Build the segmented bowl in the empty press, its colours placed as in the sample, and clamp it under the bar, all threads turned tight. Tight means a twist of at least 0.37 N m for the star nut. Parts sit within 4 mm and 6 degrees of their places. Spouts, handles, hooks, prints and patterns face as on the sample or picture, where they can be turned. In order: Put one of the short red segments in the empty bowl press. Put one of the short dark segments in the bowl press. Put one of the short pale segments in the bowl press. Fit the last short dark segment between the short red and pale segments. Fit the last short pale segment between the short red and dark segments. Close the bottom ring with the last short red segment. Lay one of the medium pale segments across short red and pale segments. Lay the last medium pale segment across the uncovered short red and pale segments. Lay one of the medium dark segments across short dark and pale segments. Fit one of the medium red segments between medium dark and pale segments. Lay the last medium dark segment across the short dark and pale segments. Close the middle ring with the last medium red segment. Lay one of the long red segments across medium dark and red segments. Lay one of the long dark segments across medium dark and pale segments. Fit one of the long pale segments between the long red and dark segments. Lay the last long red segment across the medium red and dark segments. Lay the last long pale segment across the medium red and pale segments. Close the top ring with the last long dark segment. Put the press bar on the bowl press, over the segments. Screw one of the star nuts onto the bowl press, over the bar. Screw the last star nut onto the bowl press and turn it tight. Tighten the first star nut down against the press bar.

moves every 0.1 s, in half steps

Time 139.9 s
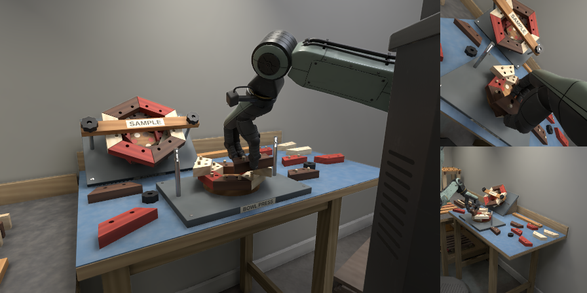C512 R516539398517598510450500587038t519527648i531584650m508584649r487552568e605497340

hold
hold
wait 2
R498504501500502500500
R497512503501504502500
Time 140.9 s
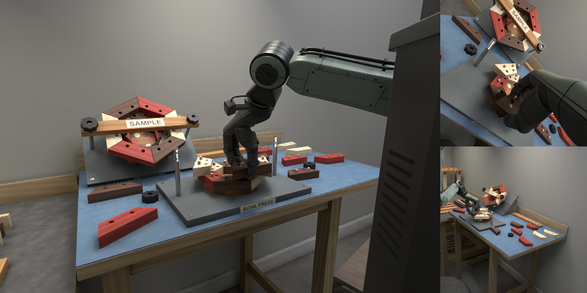C512 R516544399516598510451500587038t519527648i531584650m508584649r487552568e605497340

R500508500
R500510500
R500512500
R502514499
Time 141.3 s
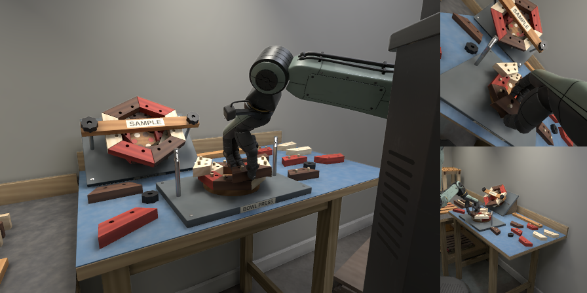C512 R515546399516598510451499587038t519527648i531584650m508584649r487552568e605497340

R502516499
R502516499
R502510499
hold
R502510499
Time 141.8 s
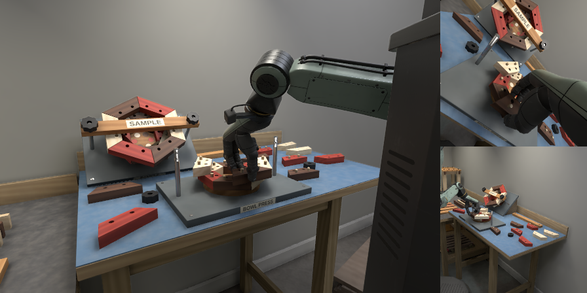C512 R515547399516598510451499587038t519527648i531584650m508584649r487552568e606497340

hold
Rt503531491i498484496m500486496
R502508499t501511498i499494499m500495499
R502506499t500499500i500501500m499500500
R502504499m500501500
Ri500501500
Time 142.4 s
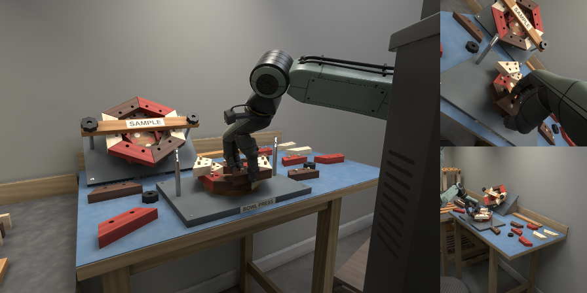C512 R515547399516598510451499587042t518524648i530586650m507586649r487552568e606497340

R502500499t501500500m500501500
R502498499t500498500i500503500m500502500
R502496499t501493500i500507500m500507500r500499503
R501492502t501492500i500510500m500510500r500499506
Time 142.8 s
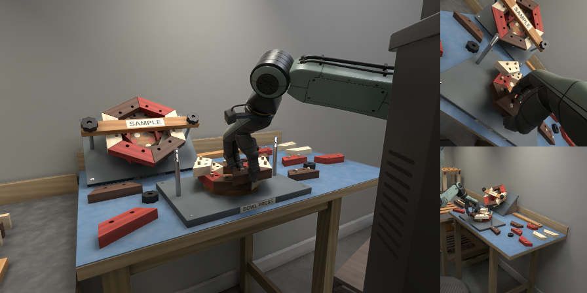C512 R516547398516598510451499587048t519522648i530589650m507589650r487551568e606497340

R499474506t501495500i500506500m501507500r500499506
R497456513t500499500i500502500m501502500r500499507
R497456531498500501500i500499500m500498500r500499506
R497468554497500505500m500498500r500498505
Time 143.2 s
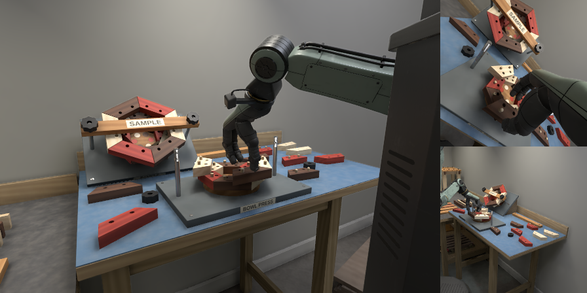C512 R515540402516598509451500587058t519518648i530595650m508595650r487550577e603498339

R496482575497500505500
R496494588497500505500
R497500595498500507500
R499502601499500508500
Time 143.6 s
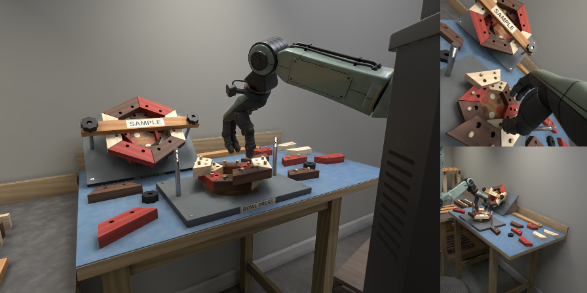C512 R515537420511599506451500587057t519518648i530594650m508594650r487548579e592500340

R506504603498500510500
R512506601496500508500
R521506599496500508500
R528506598498500510500
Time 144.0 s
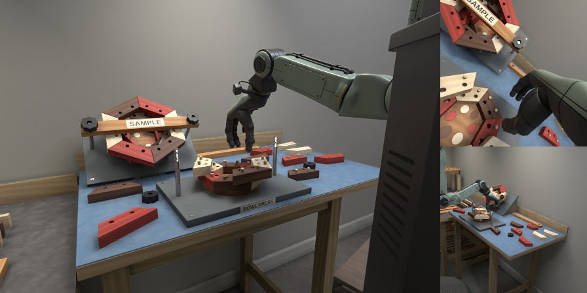C512 R517539443504600502451501587057t519518648i530594650m508594650r487548579e581501349

R541506595498502510500
R552506589496502508500
R563506581496500508500
R570508574496500508500
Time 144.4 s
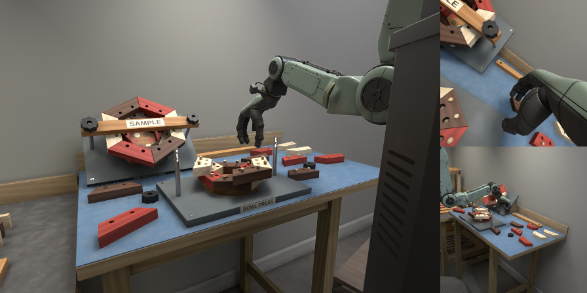C512 R528540463497600498451500587057t519518648i530594650m508594650r487548579e577500361

R577510566496500508500
R582512560496500508500
R587514553496502508500
R589516546496502508500
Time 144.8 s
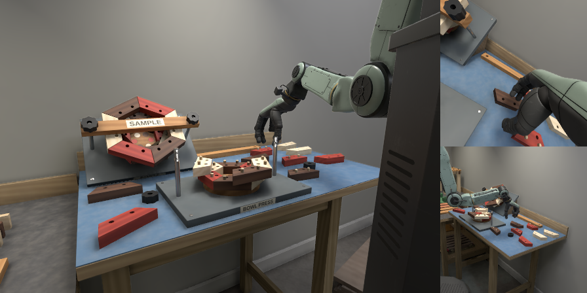C512 R546543476490599494451500587057t519518648i530594650m508594650r487548579e579498371

R588518542498500507500
R584520537497500505500
R574522530498500504500
R559526525498500504500
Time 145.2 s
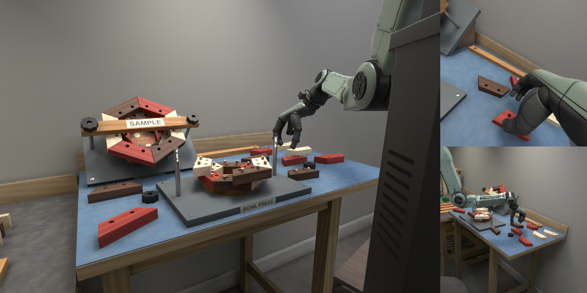C512 R564547485485598492451499587057t519518648i530594650m508594650r487548579e585495380

R544526516
R530520512
R515512506500500500500
R507504502
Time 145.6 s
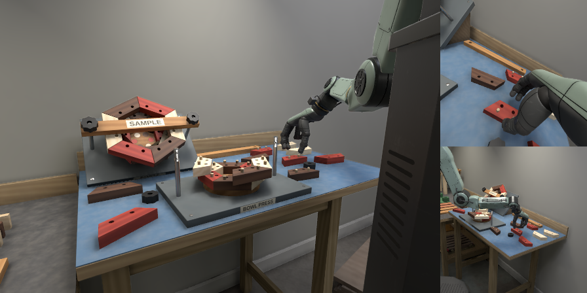C512 R571552488483598491451500587057t519518648i530594650m508594650r487548579e587494384

hold
hold
R499516498500502500500
R499532498500504500500
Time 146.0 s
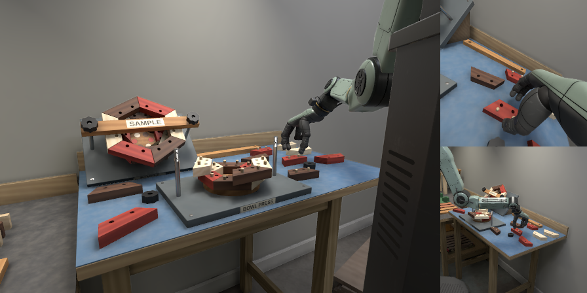C512 R571553488483598491451500587057t519518648i530594650m508594650r487548579e587494384

R499540498
R500538500
R500530500
R500518500
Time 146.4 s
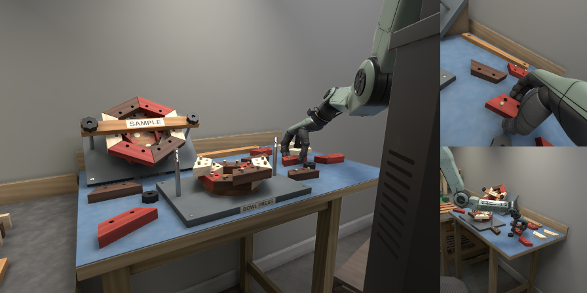C512 R571561487483598491452500588057t519518648i530594650m508594650r487548579e587494384

R502508499
hold
R500500500
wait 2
Rt500503500i500496500m500497500
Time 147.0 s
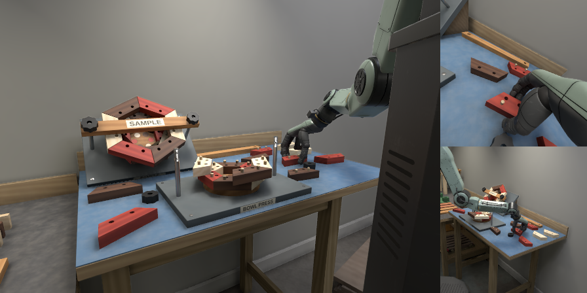C512 R571563487483598491452500588057t519518648i530594650m508594650r487548579e587494384

Rt500505500i500495500m500495500
Ri500495500
Rt500504500i500495500m500495500
Rt500503500i500494500m500495500
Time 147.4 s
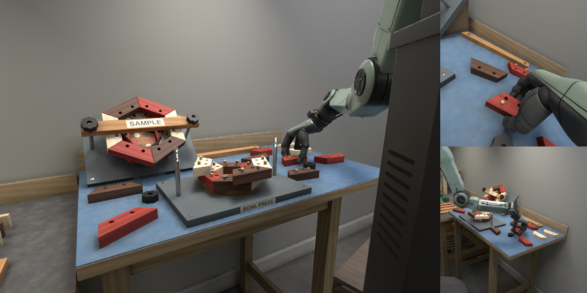C512 R571562487483598491452500588047t519523648i530589650m508589650r487548579e587494384

Rt500503500i500495500
Rt500504500i500494500m500495500
Rt500501500i500499500m500500501
Rt501515497i499492498m500494498r500500499
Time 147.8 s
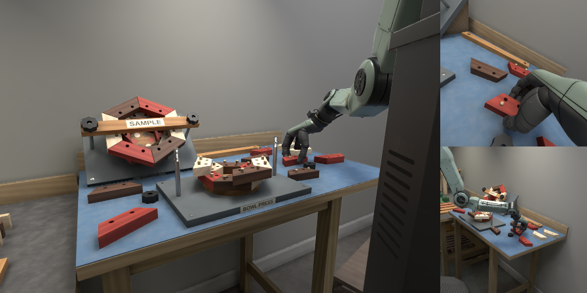C512 R571562487483598491452500588042t519523649i531585650m508585650r487548579e587494384

Rt503531492i498485496m499487495r500500496
Rt504541486i498480493m499481492
Ri498480494r500500496
R491488495500504500500t504541487i498478494m499480493r500500497
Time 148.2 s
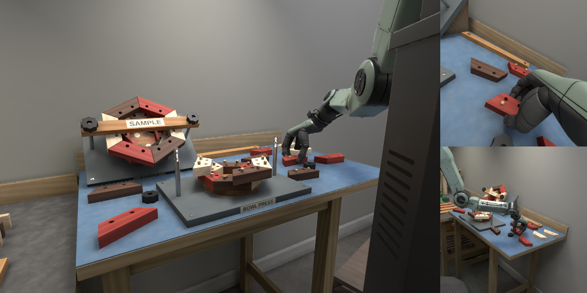C512 R571562487483598491453500588038t519527648i530584650m508584649r487548575e587494384

R473468486500508500500r500500497
R450458471500514500500t504540486r500501497
R428456458500520500500t505541486r500501497
R416460450500522500500
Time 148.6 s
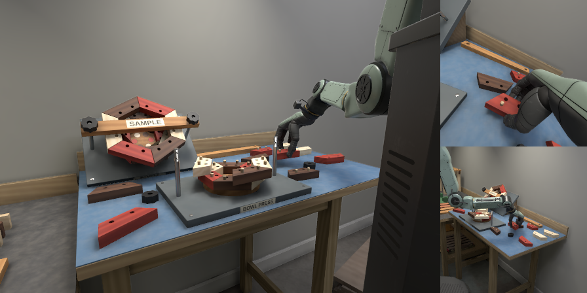C512 R558553480482598494464499593038t519526648i530583650m508584650r487549571e583497373

R413464447500524500500r500501497
R413468444498524501500
R414470441498524501500
R418472437498526501500r500501498
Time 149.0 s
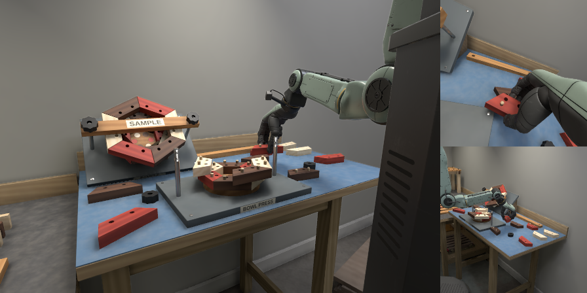C512 R539546467482598497483500598038t519526648i530583650m508584650r487550569e580500359

R422474432498526501500
R426476431498526501500
R432478429498524501500
R438480427498524501500
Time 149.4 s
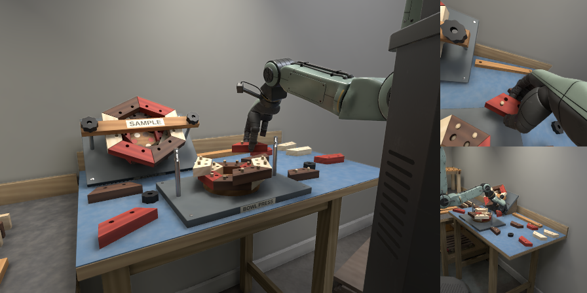C512 R523541452482598501502500600038t519526648i530583650m508584650r487551567e581501349

R443484423498524501500
R447486422498524501500
R453486420498524501500
R456488417498522501500
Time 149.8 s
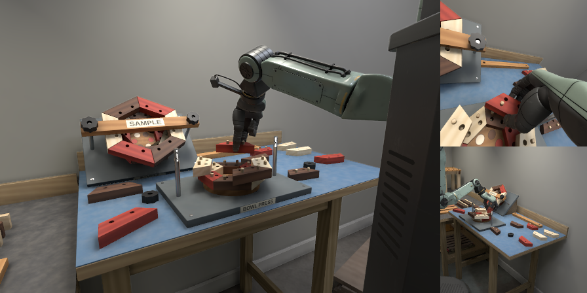C512 R512537434482598505521499598038t519526648i530583650m508584650r487551567e584500346

R458490413498522501500
R463492409497524500500
R464496408496524501500
R465498410496522501500
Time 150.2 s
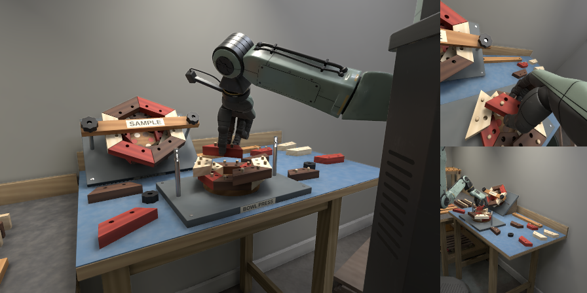C512 R504535414482598509539499592038t519526648i530583650m508584650r487551567e584500347

R472504417496520498500
R479512432496516498500
R483520450494512499500
R488522466496508501500
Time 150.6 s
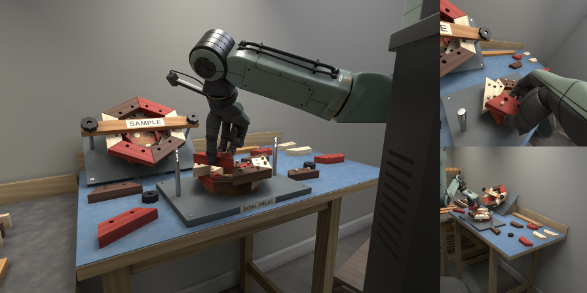C512 R499538400483598511550499587038t519526648i530583650m508584650r487551567e580501349

R492516481497504500500
R498508494
hold
R502500499
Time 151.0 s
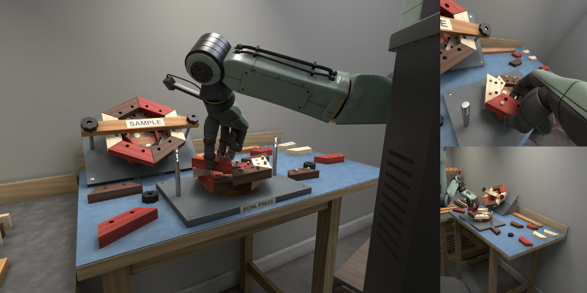C512 R499539399483598510551500586038t519526648i530583650m508584650r487551567e579500349

hold
R500500500
hold
hold
R501506502
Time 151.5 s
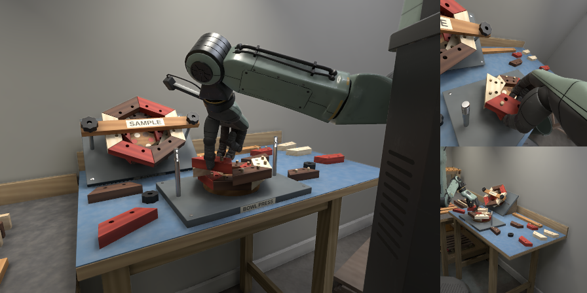C512 R499540399483598510550500586038t519526648i530583650m508584650r487551567e579500349

R501512504
R501514504
R503516503
R501514502
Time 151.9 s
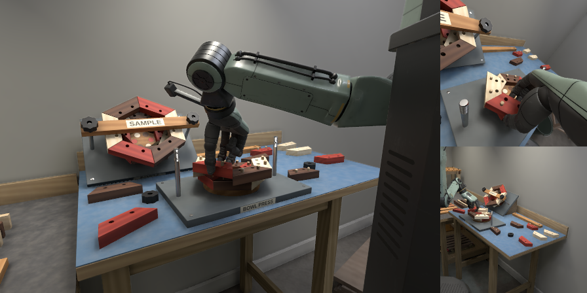C512 R499543400484598510550500586038t519526648i530583650m508584650r487551567e580501349

R500510500
R500508500
R500510500
R500512500
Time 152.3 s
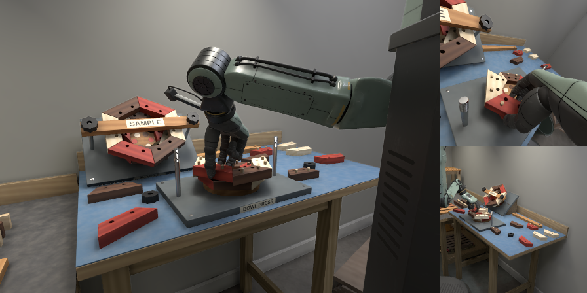C512 R499545400484598510551500586038t519526648i530583650m508584650r487551567e580501348

R500514500
R500516500
R499516498
hold
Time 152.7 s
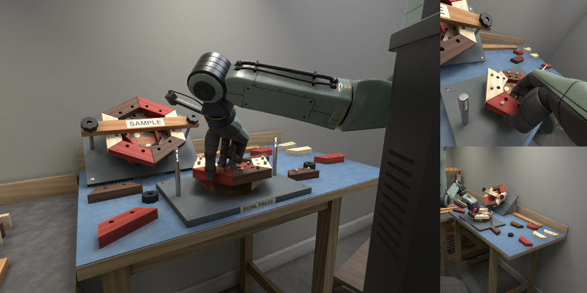C512 R499547399483598510551500586038t519526648i530583650m508584650r487551567e580500348

hold
Rt503531491i498483496m500485495r500501500
R499506498t501511498i499494499m500495499r500501500
R499504498t500499500i500501500m499500500r500499500
Rm499500500r500499500
R500502500t500499500i500501500m500501500
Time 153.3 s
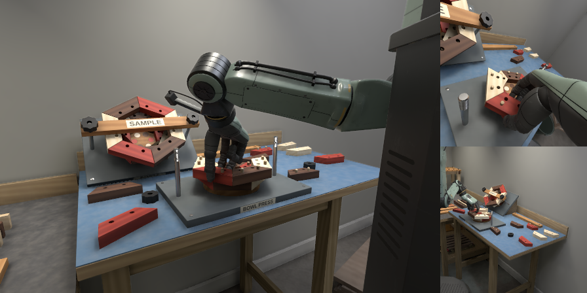C512 R499547399484598510551500586042t519524649i530585650m507585650r487551567e580501348

R500498500
R500496500t500498500i500502500m500503500
R500492500t500495500i500506500m500507500r500499504
R501472504t500492500i500509500m500509500r500499506
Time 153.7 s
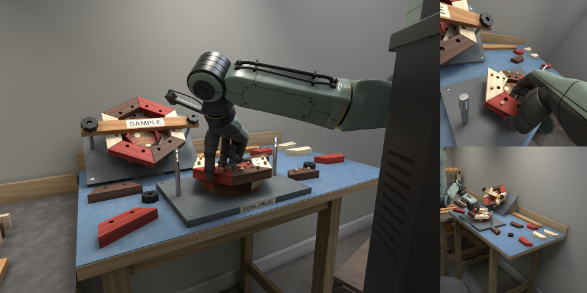C512 R499547399483598510550500586047t519522649i530588650m507589650r487550568e580501348

R503452513501498502500t500495500i500507500m501506500r500498509
R508454535501492502500t500498500i500503500r500499507
R515466557501486502500t500501500r500499506
R522476578501482504500
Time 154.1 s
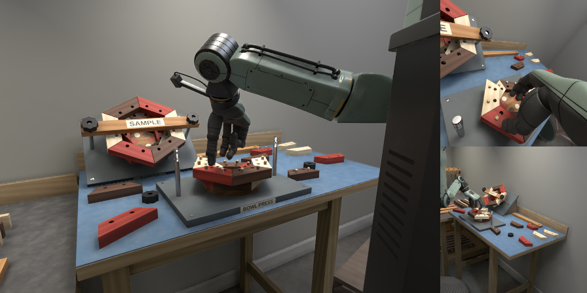C512 R501537407482598509545500589058t519517649i530594650m508594650r487549577e581501348

R526482589502478506500r500500502
R532482590504476505500r500500501
R534482586504476505500
R539484579504476505500
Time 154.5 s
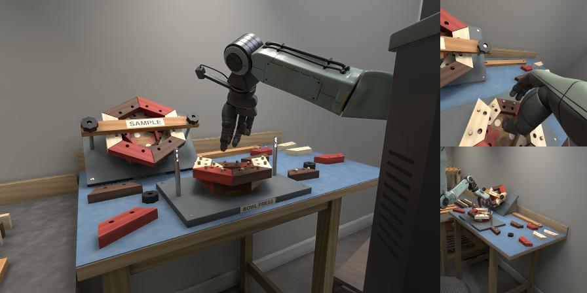C512 R507533426477597506528501596057t519518649i530594650m508595650r487548579e584500346

R544484570504478505500
R548484562504478505500
R553484552504478505500
R558484546502478506500
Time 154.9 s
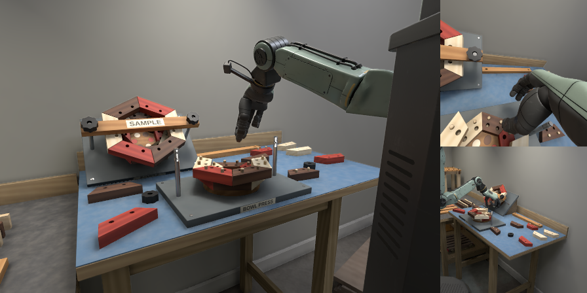C512 R517529440473596502510501599057t519518649i530594650m508595650r487548579e585500344

R561486541502478506500
R565486530504480505500
R568486520501480504500
R571488515500480503500
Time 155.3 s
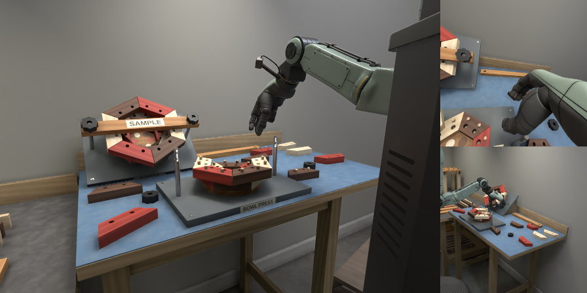C512 R531526447468595498493500600057t519518649i530594650m508595650r487548579e584500342

R574496509500480503500
R577506502500480503500
R573528498500480503500
R569554496500482503500
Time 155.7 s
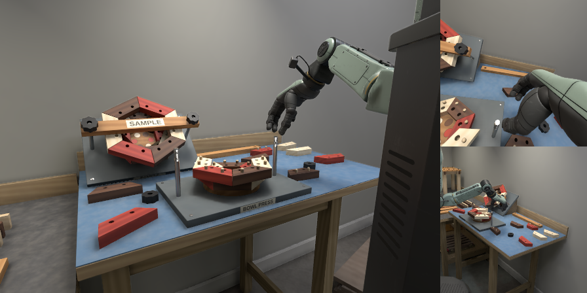C512 R548528448466594492478500597057t519518649i530594650m508595650r487548579e582500341

R565570494498484501500
R561576492498486501500
R553570493498488501500
R543560493500490500500
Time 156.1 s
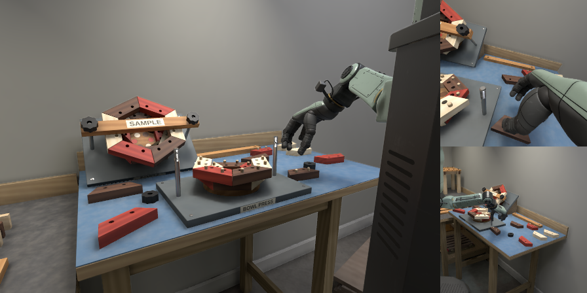C512 R561544446465593488467500594057t519518649i530594650m508595650r487548579e581500342

R535546495500492500500
R527534496500494500500
R516520497
R504508499
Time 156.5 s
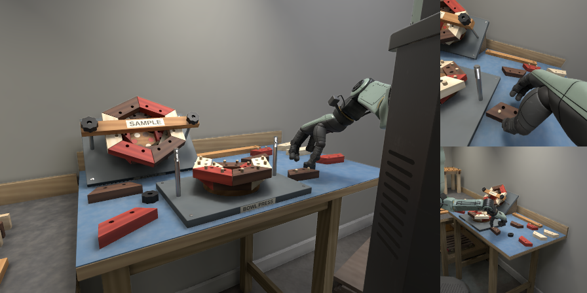C512 R567552445465593486462500593057t519518649i530594650m508595650r487548579e581500344

hold
hold
R500514500
R500530500
